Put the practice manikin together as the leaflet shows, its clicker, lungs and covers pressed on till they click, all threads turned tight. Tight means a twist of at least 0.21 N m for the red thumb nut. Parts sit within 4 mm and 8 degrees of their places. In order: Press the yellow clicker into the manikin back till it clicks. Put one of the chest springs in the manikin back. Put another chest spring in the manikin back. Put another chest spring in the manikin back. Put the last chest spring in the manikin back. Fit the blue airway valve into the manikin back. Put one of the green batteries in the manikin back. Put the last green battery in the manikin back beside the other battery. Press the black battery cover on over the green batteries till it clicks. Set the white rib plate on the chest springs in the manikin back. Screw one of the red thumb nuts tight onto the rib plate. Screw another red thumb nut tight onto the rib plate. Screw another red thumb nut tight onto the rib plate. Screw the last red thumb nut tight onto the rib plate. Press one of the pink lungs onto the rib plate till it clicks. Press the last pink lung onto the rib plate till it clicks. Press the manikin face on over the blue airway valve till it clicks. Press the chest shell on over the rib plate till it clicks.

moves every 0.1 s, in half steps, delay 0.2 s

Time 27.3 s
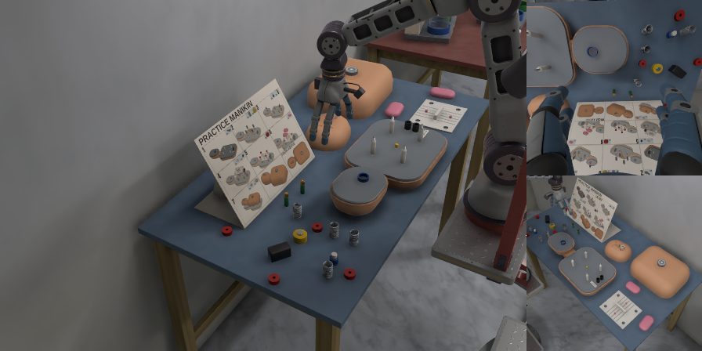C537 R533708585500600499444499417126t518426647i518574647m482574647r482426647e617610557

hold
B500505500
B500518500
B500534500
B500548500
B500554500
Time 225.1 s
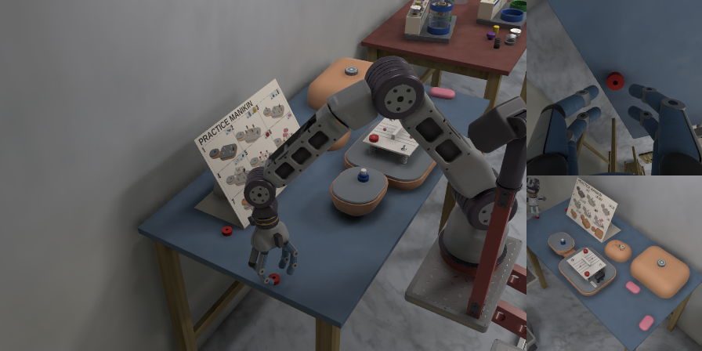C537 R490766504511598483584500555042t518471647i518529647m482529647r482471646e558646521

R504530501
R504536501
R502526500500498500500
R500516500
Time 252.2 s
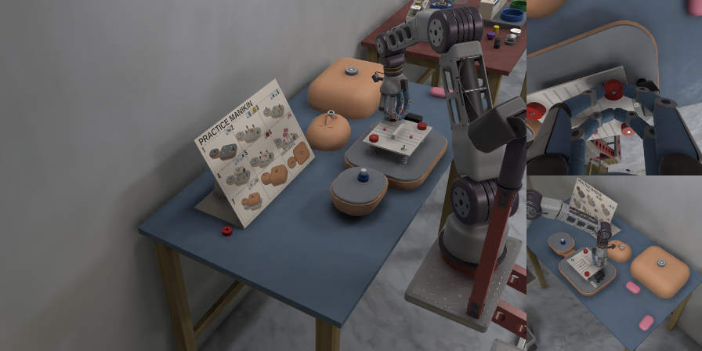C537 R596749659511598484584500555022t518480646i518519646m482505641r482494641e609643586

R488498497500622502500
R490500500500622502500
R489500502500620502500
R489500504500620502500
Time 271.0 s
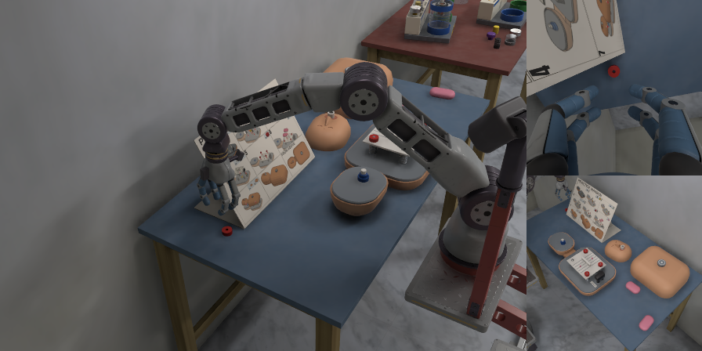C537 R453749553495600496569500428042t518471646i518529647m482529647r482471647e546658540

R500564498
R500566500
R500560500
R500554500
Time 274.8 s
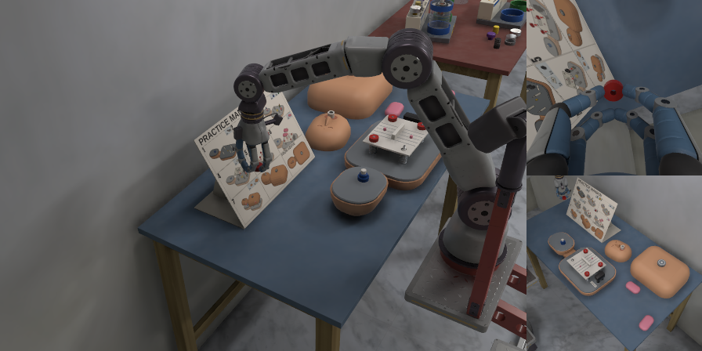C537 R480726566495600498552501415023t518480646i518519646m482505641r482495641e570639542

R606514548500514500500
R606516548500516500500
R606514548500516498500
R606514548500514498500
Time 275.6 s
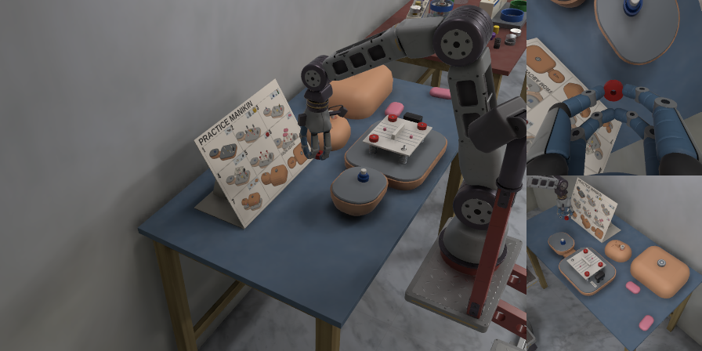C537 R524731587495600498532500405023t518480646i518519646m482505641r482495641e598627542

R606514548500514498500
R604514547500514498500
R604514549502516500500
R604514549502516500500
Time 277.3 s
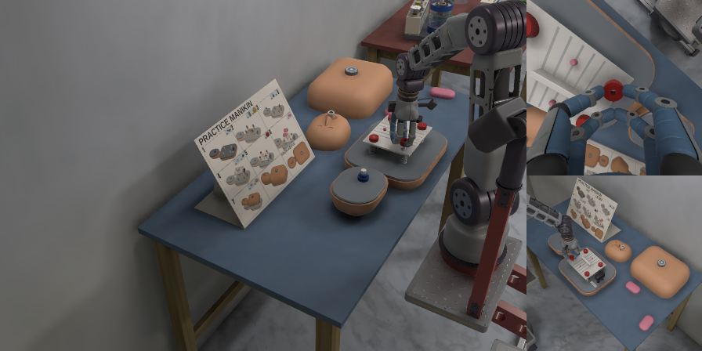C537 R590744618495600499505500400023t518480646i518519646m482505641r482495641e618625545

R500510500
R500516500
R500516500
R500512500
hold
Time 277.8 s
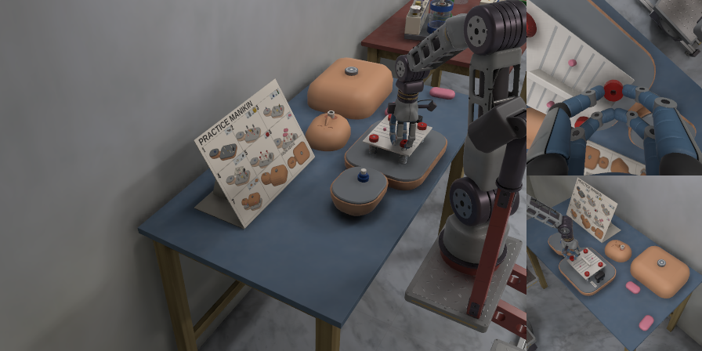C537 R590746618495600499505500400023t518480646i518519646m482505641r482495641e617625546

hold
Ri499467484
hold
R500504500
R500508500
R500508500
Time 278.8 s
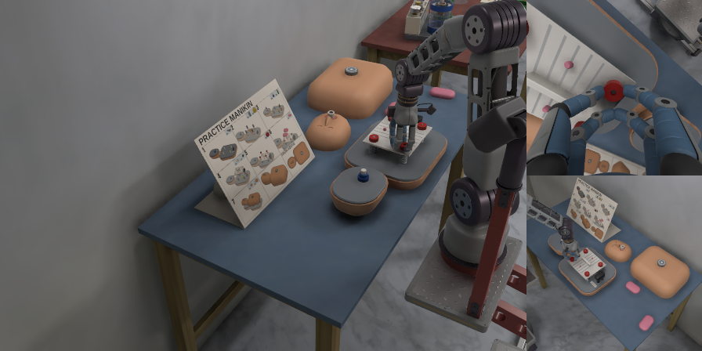C537 R591748618495600500503500400023t518480646i518519646m482505641r482495641e617626547

R503506515502606502500
R507506516502620502500
R511506515500622500500
R514506511500622502500
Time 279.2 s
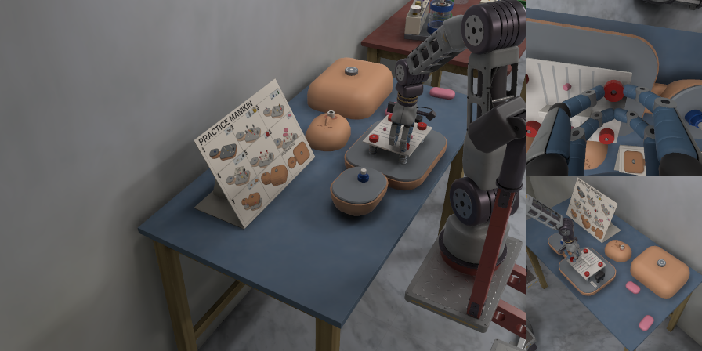C537 R591748620496600503447500415022t518480646i518519646m482505641r482495641e617626548

R514506509502622502500
R517504506502622500500
R518506502502624500500
R519506498502624500500
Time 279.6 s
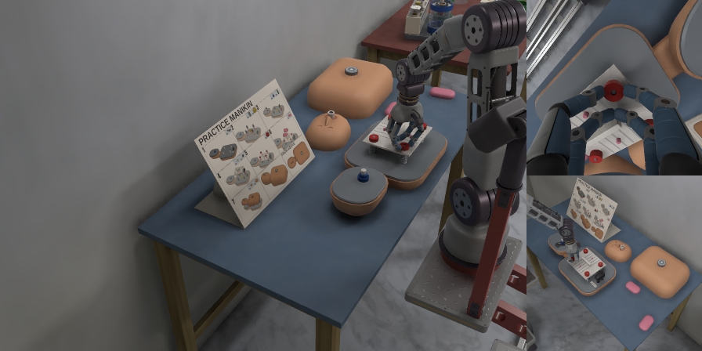C537 R594749622499600505401500483022t518480646i518519646m482505641r482495641e617626548

R517506496502622502500
R516506491502622502500
R515506489500624500500
R511506486500624500500
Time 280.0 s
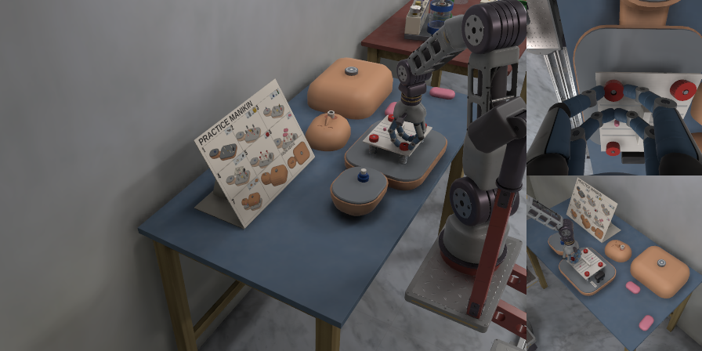C537 R597749621503600504422500563022t518480646i518519646m482505641r482495641e617626548

R507506485500622500500
R504506482502622500500
R502506482500622500500
R498506483500624500500
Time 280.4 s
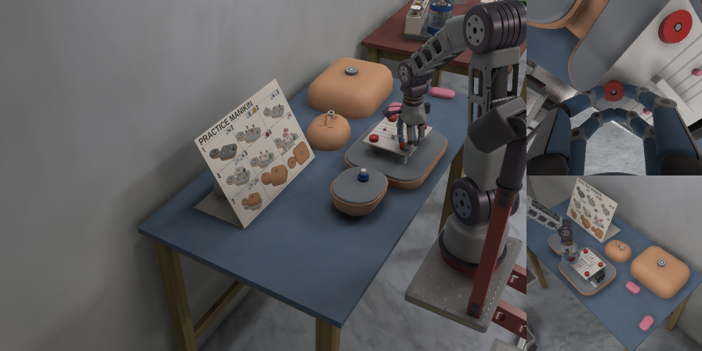C537 R599749618504600500496500600022t518480646i518519646m482505641r482495641e617626547

R495506485500624500500
R491506486500622500500
R488506489498622500500
R487506493498624500500
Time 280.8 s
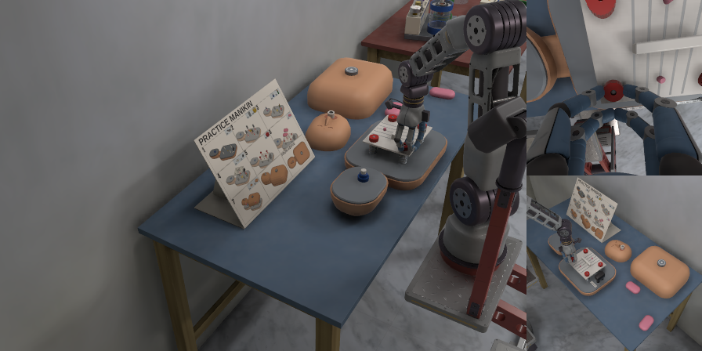C537 R598749615503600497572500569022t518480646i518519646m482505641r482495641e617625546

R485506495500624500500
R484506499500624500500
R485506501498622502500
R487506505498622502500
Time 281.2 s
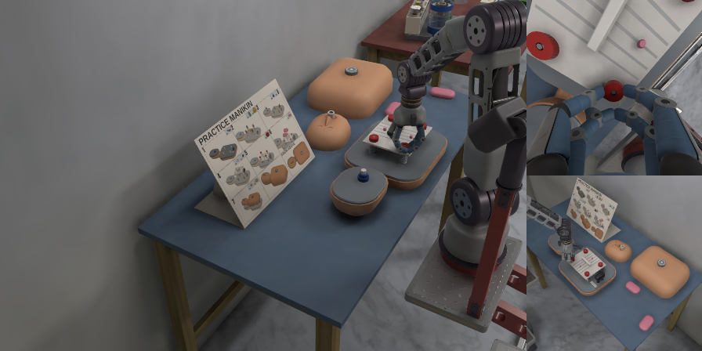C537 R594749614499600496600500491022t518480646i518519646m482505641r482495641e617625546

R488506508500618502500
R490506508500594500500
R495506505498564500500
R498506502498534500500i499467485
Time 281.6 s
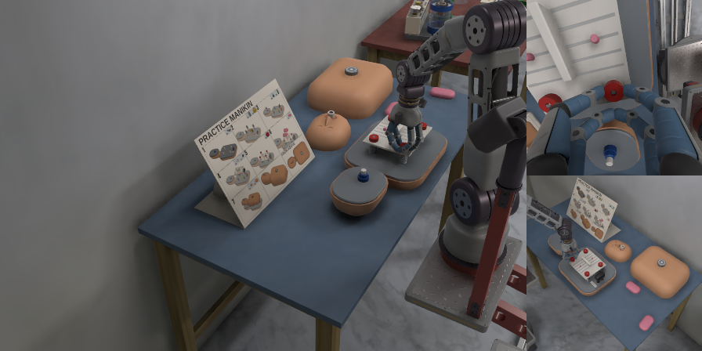C537 R592749616496600498562501421022t518480646i518519646m482505641r482495641e617625547

Ri499467485
Rt501524490i499467485
Ri499467485
Rt501518493i499474489m500486493r500513493
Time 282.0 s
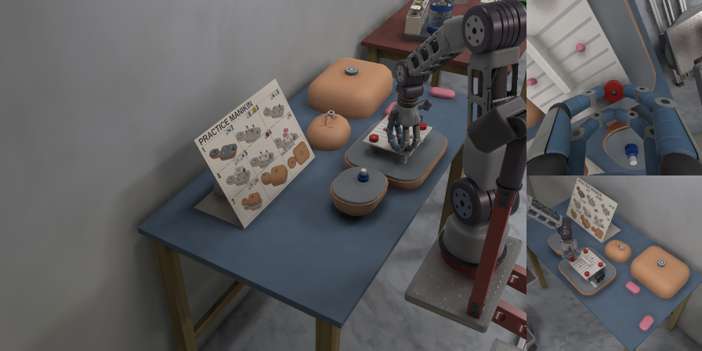C537 R591749616496600498544500410022t518480646i518519646m482505641r482495641e617625547

R500506498500500502500t500506498i500491497m500495498r500505498
R500506498500498502500t499500500i500500501m500501500r500499500
R500506498500496500500t499499500i500501500
R500504498498494500500
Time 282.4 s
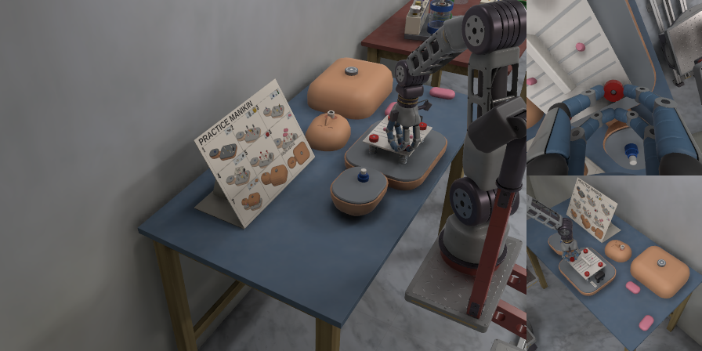C537 R591749616496600498544500410024t519479646i518519647m482506642r482494642e617625547

R500504498498484500500t500499500i500500499m500501500r500499500
R503502497500468502500t500498500i500502500m500502500r500498500
R508500493500434502500t500494500i500507500m500510502r500490502
R512496492498404502500t500492500i500507500m500515503r500485503
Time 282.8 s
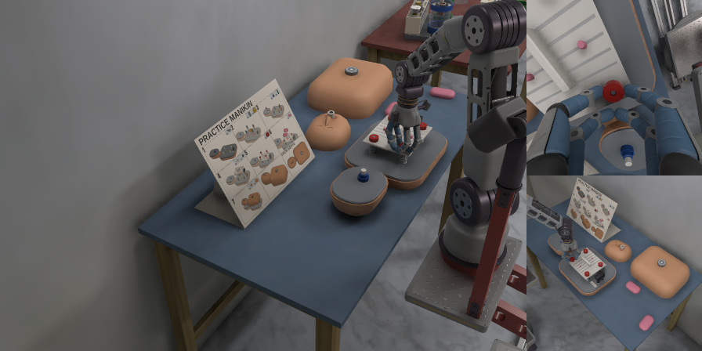C537 R591749616496600497552500414028t518477646i518521647m482508642r482492642e617626548

R514496493494388501500t500495500i500505500m500515504r500485504
R513496495494384501500t501499500i500501500m500511503r500489503
R515498499492382500500t501503500
R516498501492382500500m500503501r500497501
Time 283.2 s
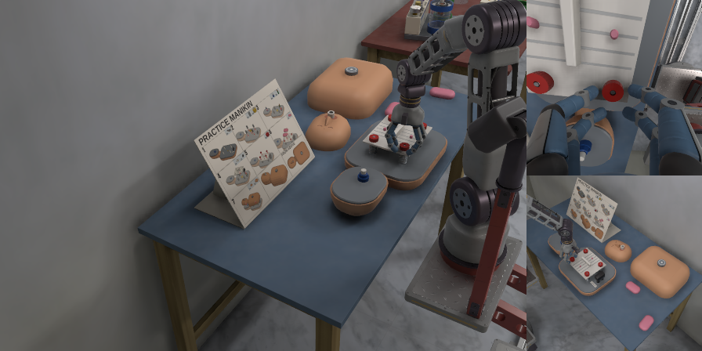C537 R594749614498600493593500464041t518470646i518528647m482522645r482478645e617626548

R515498505492384498500t500502500
R513498507493384496500
R510498510493382494500m500501500r500499500
R508500512495382493500
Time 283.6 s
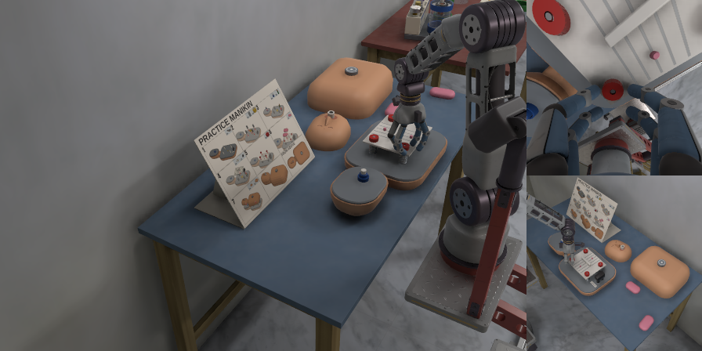C537 R597748614505599489590500544038t519473646i518527647m482526647r482474647e616626550

R506498511497384493500
R503500513497384493500
R501498513497384493500
R499500514499384496500
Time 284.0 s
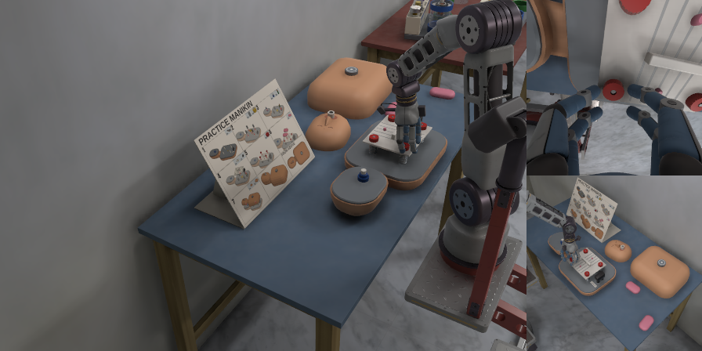C537 R599748617517598495529500596038t519473646i518527647m482526647r482474647e615626551

R495500513500384498500
R494500511500384498500
R492500508500384498500
R490500508500388500500
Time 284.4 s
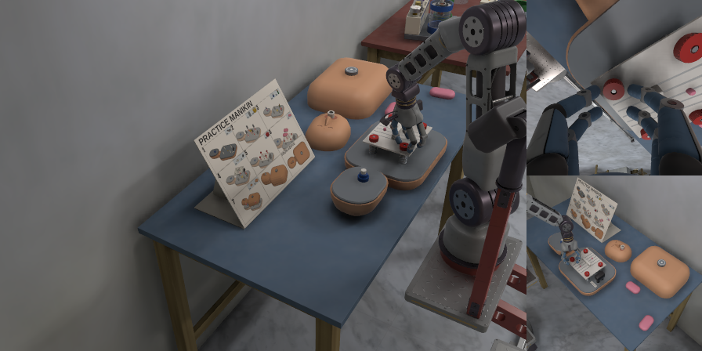C537 R598748620517598510450500586038t519473646i518527647m482526647r482474647e615626547

R490500506500394500500
R489500504500402500500
R490500500500406498500
R490500500500408498500
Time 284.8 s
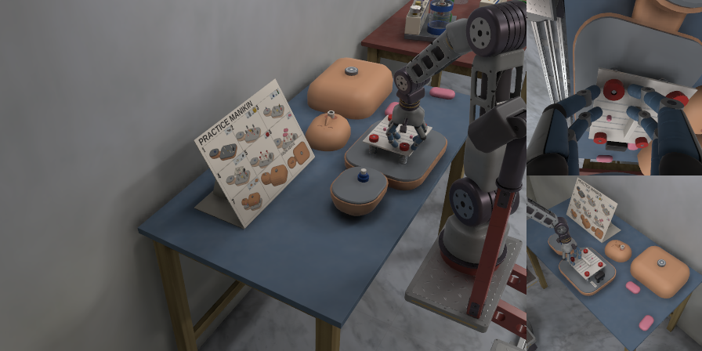C537 R596748622505598519404500527038t519473646i518527647m482526647r482474647e618625542

R490500498500410500500
R490500498500408500500
R491500494500406498500
R491500494500404498500
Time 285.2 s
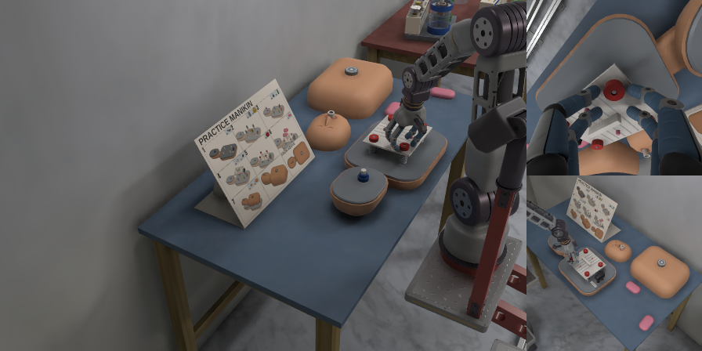C537 R594748622493598519406500465038t519473646i518527647m482526647r482474647e619624541

R493500492498402498500
R494500490498404500500
R496500491500420500500
R497500493500442500500
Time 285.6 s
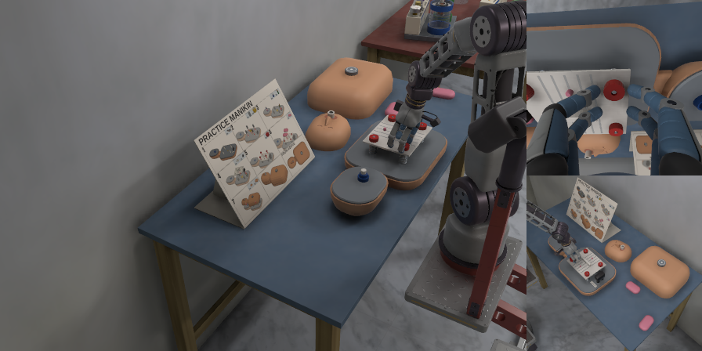C537 R592748620483598510449500414038t519473646i518527647m482526647r482474647e619625542

R500500498500468500500
hold
R500500500
hold
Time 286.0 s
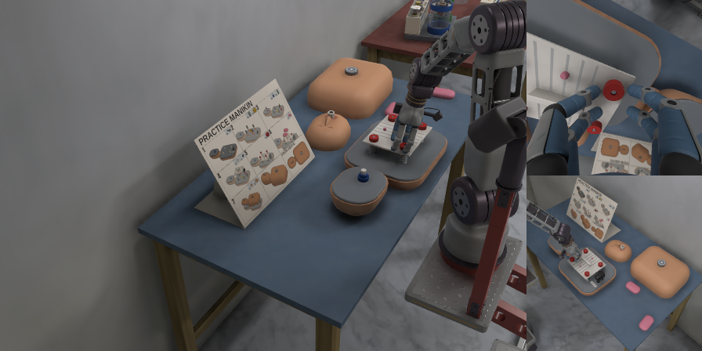C537 R591748619480598504482500402038t519473646i518527647m482526647r482474647e619625545

Rt500501500i500498500m500498500r500502500
Rt500505500i500494500m500494500r500505500
R500500500500502500500t500508500i500491500m500491500r500509500
R500500500500506500500t500510500i500495500m500495500r500505500
R500500500500512500500t500504500i500494500m500495500r500505500
R502502502500528500500t500501499i500497499m500499499r500501499
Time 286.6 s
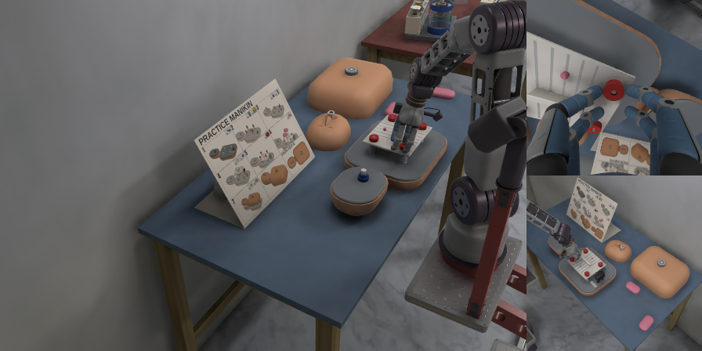C537 R591748619480598504481500402029t519477646i518522647m482522647r482478647e619625545

R501502504500546500500t500509496i500485494m500487495r500513495
R503500507500570500500t500518492i500474488m500476489r500524489
R506500510500586500500t500524490i500467484m500470485r500530485
R508500508500594500500m500479489r500521489
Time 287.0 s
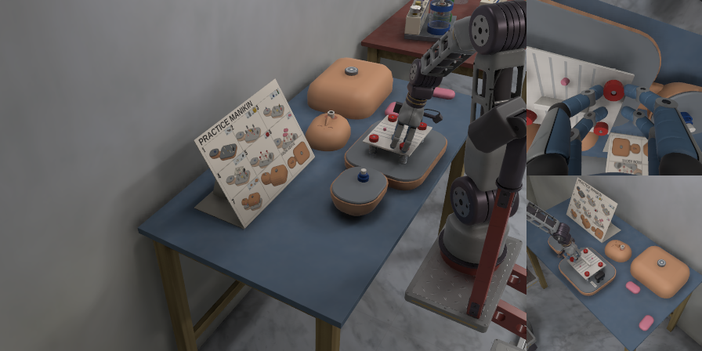C537 R591748619481598507463500407025t518479647i518520647m482516646r482483646e619625544

R508498508502594500500t500523490r500517491
R509498506502594500500i500467484m500483491
R509498504500594502500t500520492i500470486m500486493r500514493
R509500504500594502500t500522490i500467484m500483491r500517491
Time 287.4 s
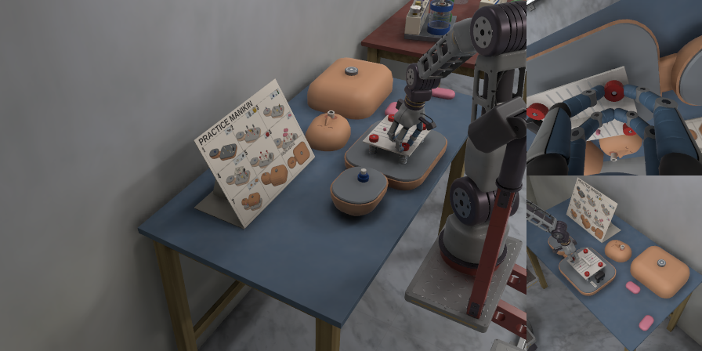C537 R593748621490598517416500446023t518481646i518520646m482505641r482495641e619624541

R510500502500594502500
R510498500500598500500t500521491i500468485m500484492r500516492
R511498498500600500500
R511498494502606500500t500523490i500467484m500483490r500517491
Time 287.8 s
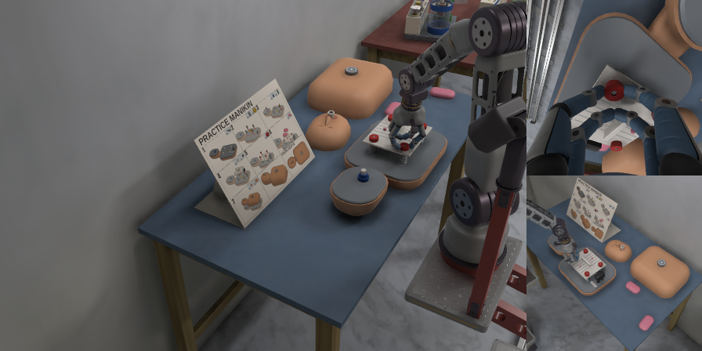C537 R595748622501598520400500508023t518481646i518519646m482505641r482495641e618624541

R512498492502612502500
R510500492500618502500
R508500490500620502500
R505498489500622500500
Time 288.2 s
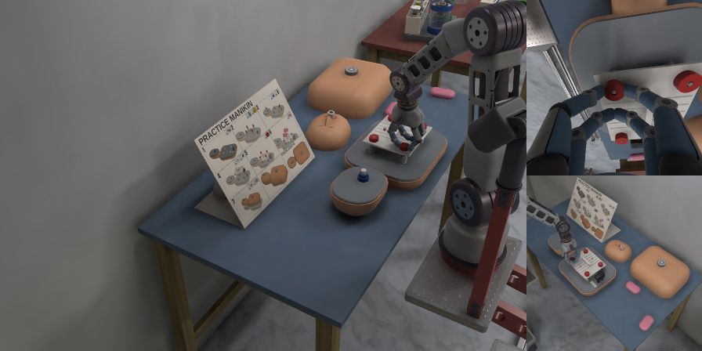C537 R598748621514598514431499572023t518481646i518520646m482505642r482495642e616625544

R503498486500622500500
R501500488500622502500
R497500487500622502500
R494500489500622502500
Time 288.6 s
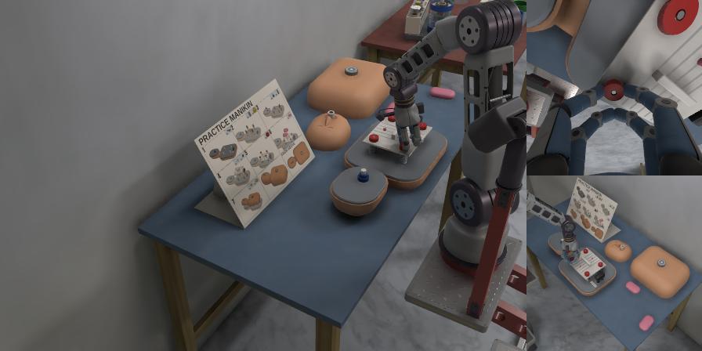C537 R599748618520598499508500600023t519481646i518519646m482505642r482494642e614626550

R492500490500622500500
R492500492502622502500
R489500494502622502500
R488498497500622502500
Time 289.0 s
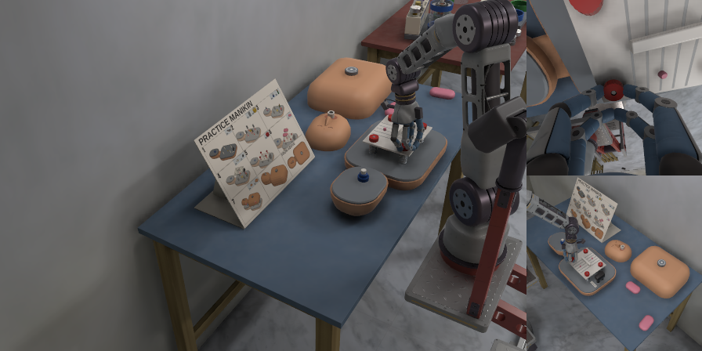C537 R597748615512598484580500560023t518480646i518519646m482505642r482494642e614627554

R488500499500622502500
R487500501500624502500
R489500504500624500500
R490500508500622500500
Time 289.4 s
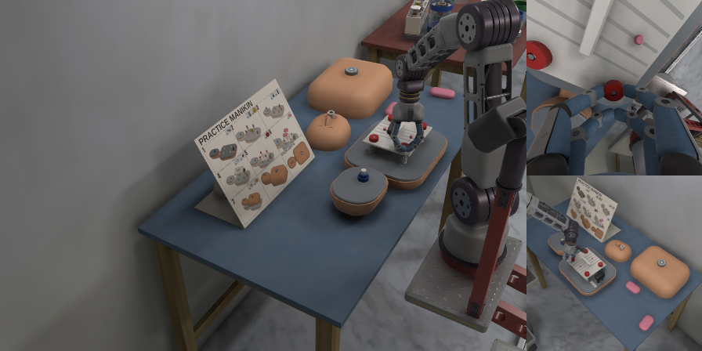C537 R594748615496598481598500481023t518480646i518519646m482505642r482494642e616627554

R492500508502620502500
R494500507502598502500
R497500505500568502500
R499500504500538500500
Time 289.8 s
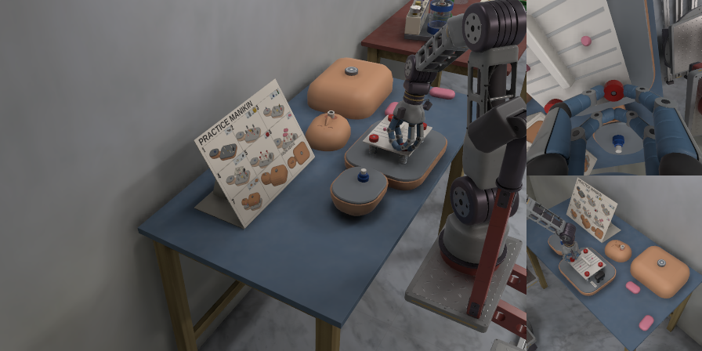C537 R591748616483598490550500414023t518480646i518519646m482505642r482494642e618626550

R500500502500516500500
hold
hold
R500500498500498500500t500520491i500472487m500485492r500515492
